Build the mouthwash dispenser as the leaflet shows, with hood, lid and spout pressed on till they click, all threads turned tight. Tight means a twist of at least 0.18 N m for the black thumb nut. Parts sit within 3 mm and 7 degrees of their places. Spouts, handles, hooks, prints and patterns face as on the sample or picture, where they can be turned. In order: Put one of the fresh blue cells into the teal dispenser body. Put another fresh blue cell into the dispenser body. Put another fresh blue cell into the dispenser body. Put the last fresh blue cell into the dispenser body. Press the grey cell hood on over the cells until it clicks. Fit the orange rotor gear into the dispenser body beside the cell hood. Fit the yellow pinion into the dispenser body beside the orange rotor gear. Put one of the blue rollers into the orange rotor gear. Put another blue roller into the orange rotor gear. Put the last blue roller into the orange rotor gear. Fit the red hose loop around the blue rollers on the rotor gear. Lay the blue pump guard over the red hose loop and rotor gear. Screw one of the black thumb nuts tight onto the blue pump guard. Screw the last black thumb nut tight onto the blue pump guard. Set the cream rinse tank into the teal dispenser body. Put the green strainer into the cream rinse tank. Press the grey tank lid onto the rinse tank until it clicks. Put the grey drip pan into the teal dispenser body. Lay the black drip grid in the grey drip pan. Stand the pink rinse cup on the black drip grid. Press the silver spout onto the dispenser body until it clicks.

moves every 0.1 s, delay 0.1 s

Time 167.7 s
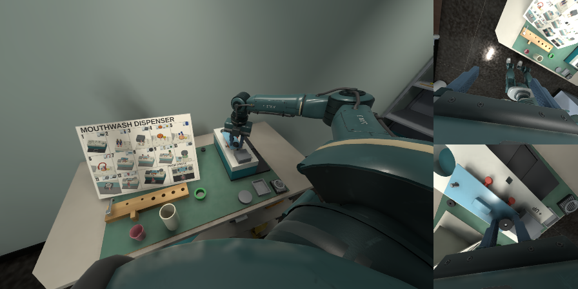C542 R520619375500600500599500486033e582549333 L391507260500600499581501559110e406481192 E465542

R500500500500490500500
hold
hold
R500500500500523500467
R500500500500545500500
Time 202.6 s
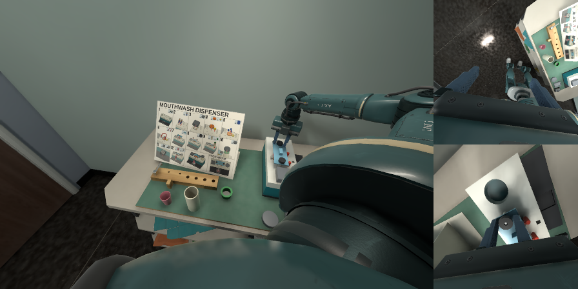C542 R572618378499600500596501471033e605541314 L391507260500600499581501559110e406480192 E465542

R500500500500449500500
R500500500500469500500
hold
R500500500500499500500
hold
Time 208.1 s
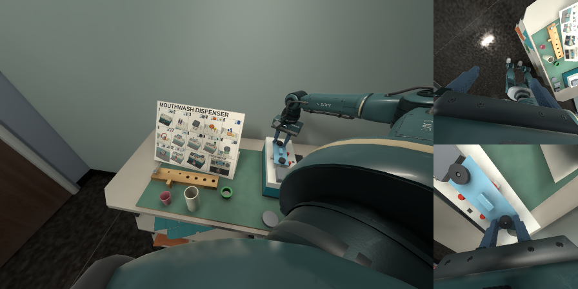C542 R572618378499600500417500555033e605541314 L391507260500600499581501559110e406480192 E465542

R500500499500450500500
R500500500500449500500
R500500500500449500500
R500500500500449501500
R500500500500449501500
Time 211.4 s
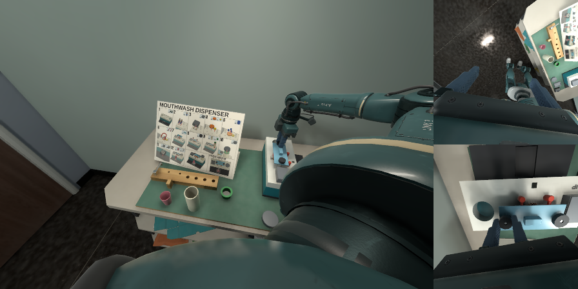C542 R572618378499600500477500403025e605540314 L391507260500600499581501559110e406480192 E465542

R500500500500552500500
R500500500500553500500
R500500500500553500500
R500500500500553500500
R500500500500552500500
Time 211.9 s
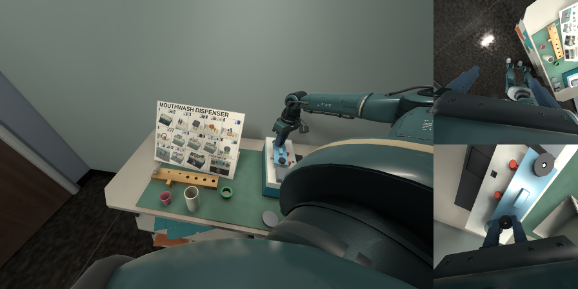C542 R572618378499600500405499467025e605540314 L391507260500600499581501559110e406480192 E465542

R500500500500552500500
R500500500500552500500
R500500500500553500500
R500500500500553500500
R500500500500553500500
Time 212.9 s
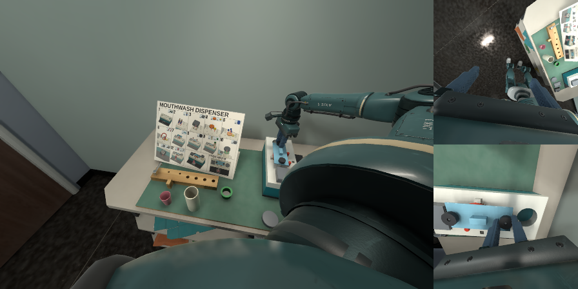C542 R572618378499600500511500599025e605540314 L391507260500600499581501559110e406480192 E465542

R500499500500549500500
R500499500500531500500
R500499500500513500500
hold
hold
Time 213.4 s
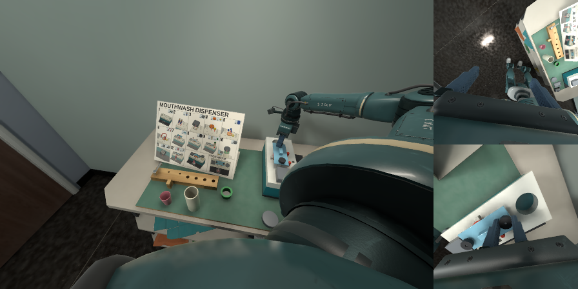C542 R572618378499600500554500584025e605540314 L391507260500600499581501559110e406480192 E465542

hold
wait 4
R500498500500501500510
hold
hold
hold
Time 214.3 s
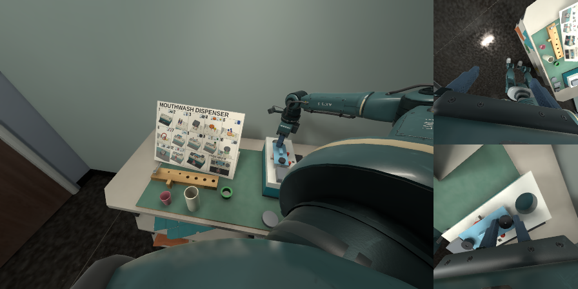C542 R572618378499600500555500584035e605539314 L391507260500600499581501559110e406480192 E465542

R499494500
R498481499
R488477493500495500500
R472485484500488500500
R462493477499484500500
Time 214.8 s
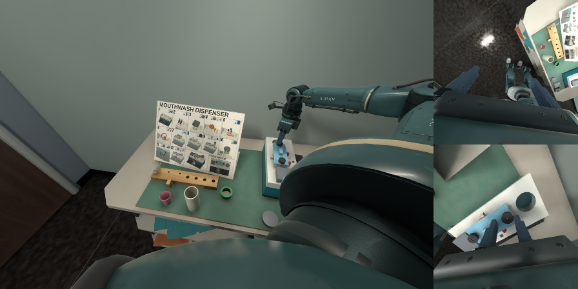C542 R568611376499600500550500586035e605535313 L391507260500600499581501559110e406480192 E465542

R458495475499482500500
R458496476500482501500
R457496476500482501500
R458497476500482500500
R458497476500482500500
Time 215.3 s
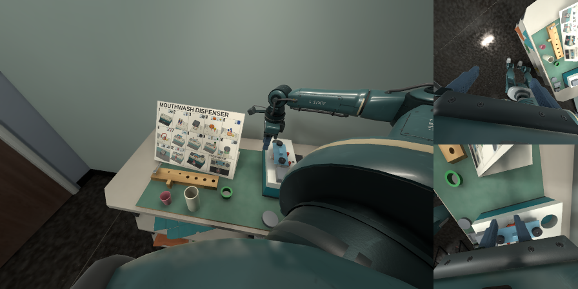C542 R545608362499600500519500598035e604546316 L391507260500600499581501559110e406480192 E465542

R458498476499482501500e483541513
R458498476499482501500e477539515
R458499475500482500500e472537516
R457500475500482500500
R458500476500482500500
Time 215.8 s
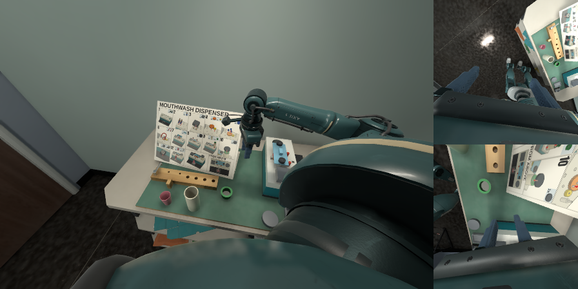C542 R525607349499600500487500599035e594563321 L391507260500600499581501559110e406480192 E465542

R458500476499482500500e466517518
R458501476499483500500e467503520
R459501476500483501500e466499519
R458502475500482501500e463500517
R459503475499482500500e460499516
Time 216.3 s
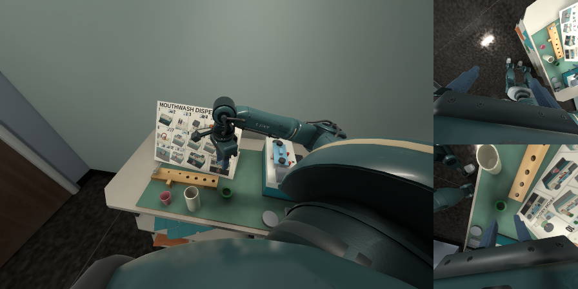C542 R499607334499600499451500587035e570571333 L391507260500600499581501559110e406480192 E465542

R458503476499482500500e458496515
R458503477500483501500e457499511
R464506479500485501500e463498507
R474510484500489500500e473499504
R485509491500493501500e485501501
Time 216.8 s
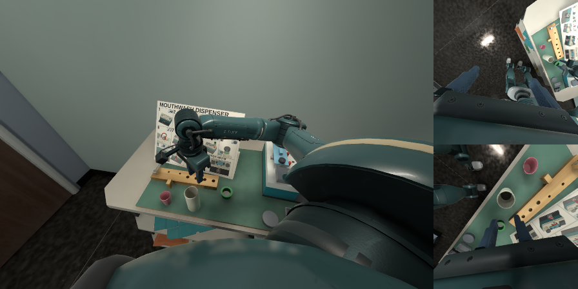C542 R478610321500600499426501568035e549570338 L391507260500600499581501559110e406481192 E465542

R494505496
hold
hold
hold
hold
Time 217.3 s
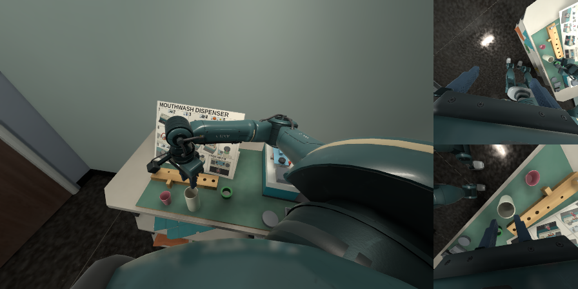C542 R475611319499600499424500565035e547571338 L391507260500600499581501559110e406480192 E465542

hold
R500501501
hold
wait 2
R500509500500500500525
R499518500
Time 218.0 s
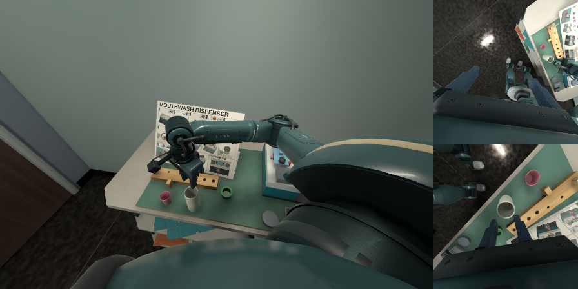C542 R475613319499600499424500565038e548571338 L391507260500600499581501559110e406480192 E465542

R499521500
R499520499
R500521499501499500500
R500521499
R500521500
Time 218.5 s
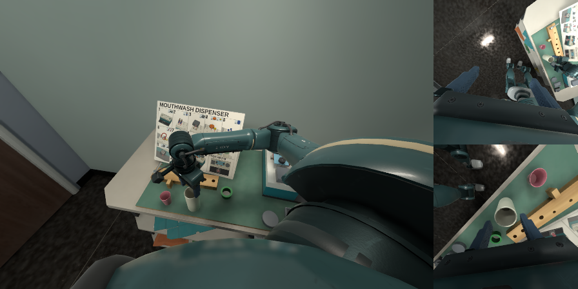C542 R475625319499600500423500564060e549576336 L391507260500600499581501559110e406480192 E465542

R500520500
R500518500
R500516500
R500509500
hold
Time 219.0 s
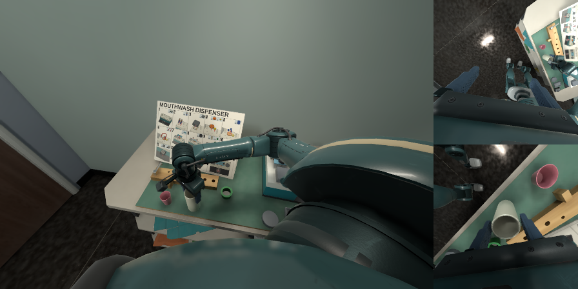C542 R475634319499600500423500564060e549579334 L391507260500600499581501559110e406480192 E465542

hold
R500500500500500500494
hold
R500500500500500500494
R500500500500500500494
hold
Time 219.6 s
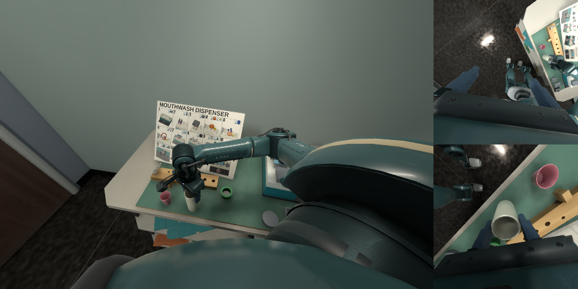C542 R475634319499600500423500564053e549579334 L391507260500600499581501559110e406480192 E465542

R500500500500500500494
R500498500
R500490500
R500481500
R500475501
R500474501
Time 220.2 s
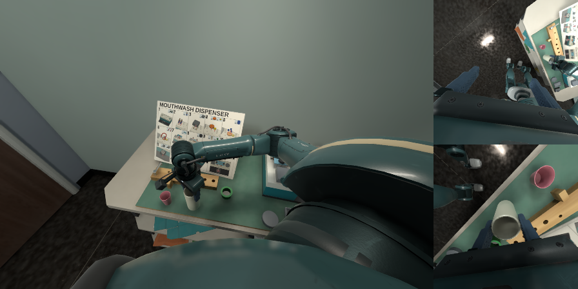C542 R475628319499600500423499564053e549577335 L391507260500600499581501559110e406480192 E465542

R500483500
hold
hold
hold
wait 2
B497497500
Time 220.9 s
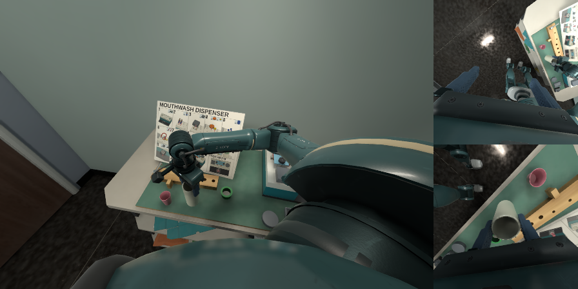C542 R475622319499600500423500564053e548575336 L391507260500600499581501559110e406480192 E465542

B491491500
B484484500
B478477500
B473473500
B470470500
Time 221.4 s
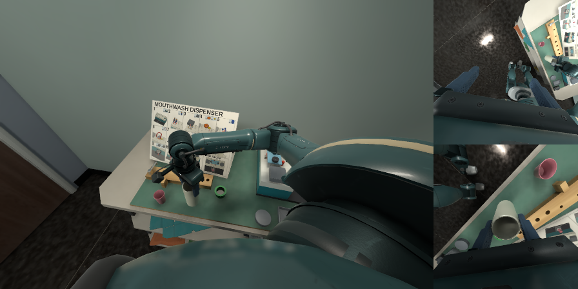C542 R475622319499600500423500564053e551575336 L391507260500600499581501559110e409480192 E465542

B468468500
B467466500
B468467500
B470469500
B473472500
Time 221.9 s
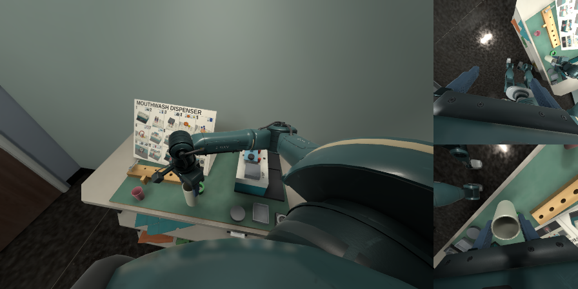C542 R475622319499600500423499564053e548575336 L391506260500600499581501559110e406480192 E465542

B477477500
B482482500
B488488501
R499500500500500499500
hold
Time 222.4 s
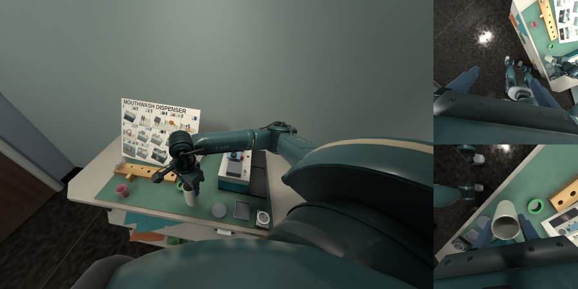C542 R475622319499600500423499564053e548575336 L391506260499600499581501559110e406480192 E465542

hold
hold
hold
hold
hold
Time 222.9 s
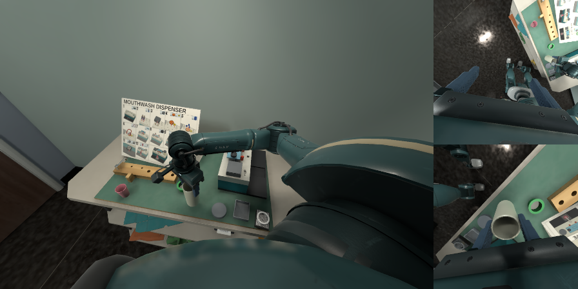C542 R475622319500600500423500564053e548575336 L391506260500600499581501559110e406480192 E465542

R501491508500498500500
R504481519500496500500
R507478533500494500500
R509479542500491500500
R511479546500490500500
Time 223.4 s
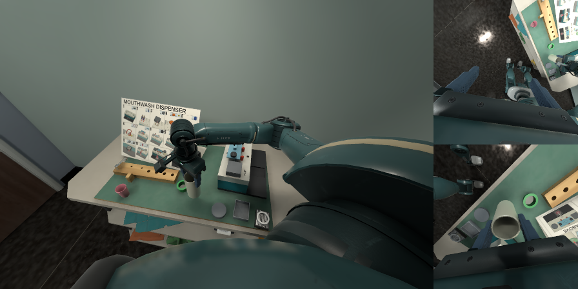C542 R476616327500600500419500559053e550571338 L391507260500600499581501559110e406480192 E465542

R513479546500490500500
R516478545501490500500
R518478545501489500500
R521479543500489500500
R524479542500489500500
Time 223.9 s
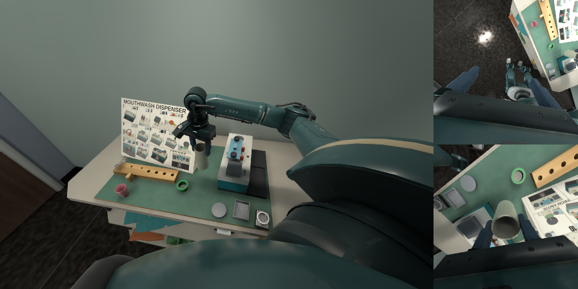C542 R485603355500600500408500540053e558560340 L391507260500600499581501559110e406480192 E465542

R526479541501489500500
R528480540501489500500
R531481538500489500500
R534482537500489500500
R536486535500489500500
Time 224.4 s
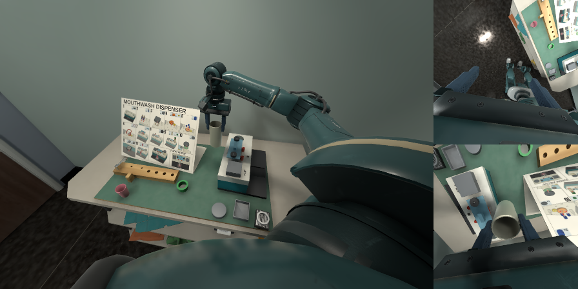C542 R500592377499600499402499520053e564553340 L391507260500600499581501559110e406480192 E465542

R538491533501489500500
R540498531501489500500
R542505529500489500500
R535518523500491499500
R526529516501493499500
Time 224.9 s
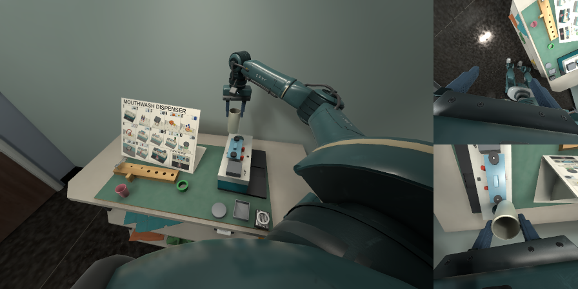C542 R520590394499600499400499501053e569551339 L391507260500600499581501559110e406480192 E465542

R513532508
R505530502
R500518500
hold
hold
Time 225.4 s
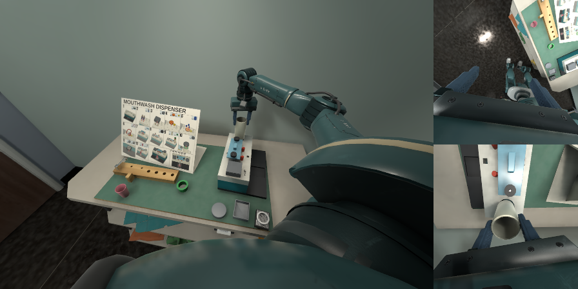C542 R527604398500600500400500495053e571555337 L391507260500600499581501559110e406480192 E465542

hold
hold
R500503500
R500506500500500501500
R500507500
R500506501
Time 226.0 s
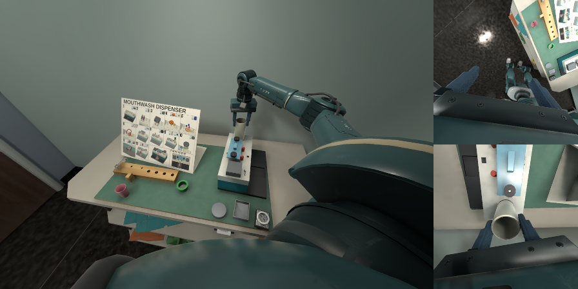C542 R527606398499600500400499495053e571555337 L391507260500600499581501559110e406480192 E465542

R499505500
R498503498
R500502498
R502501499
R501500501
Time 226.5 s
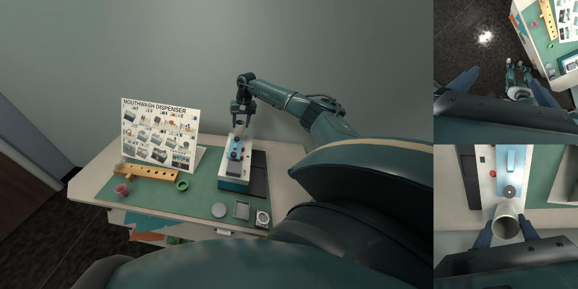C542 R527608398499600500400499495053e571556337 L391507260500600499581501559110e406480192 E465542

R499501502
R499503501
R500504499
R500503499
hold
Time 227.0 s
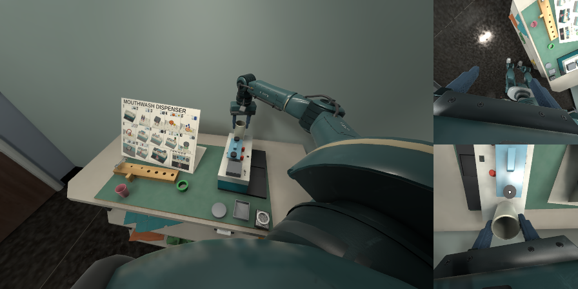C542 R527609398499600500400499495053e571557337 L391507260500600499581501559110e406480192 E465542

hold
R500505500
R500510500
R500511500
R500510500
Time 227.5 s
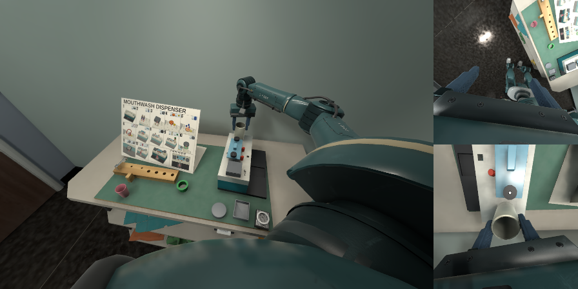C542 R527613398499600500400499495053e571558337 L391507260500600499581501559110e406480192 E465542

R500506500
hold
hold
R500501500500500500510
R500501500500500500508
